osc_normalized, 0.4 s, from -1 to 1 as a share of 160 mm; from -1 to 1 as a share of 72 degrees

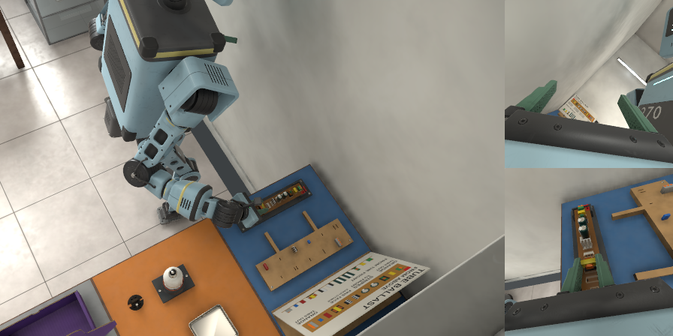R 183 -508 854, 77 13 -63, 16 -99 0, 24. L 253 93 1030, 45 -75 49, -83 -14 54, 110. Base. Camera -294 -1039 2464, 28 38 -88, 92 -38 13

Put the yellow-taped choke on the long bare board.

[0.002, 0.002, -0.032, 0.000, 0.000, 0.000, 1.00, 0.000, 0.000, 0.000, 0.000, 0.000, 0.000, -1.00, 0.000, 0.000, 0.000]
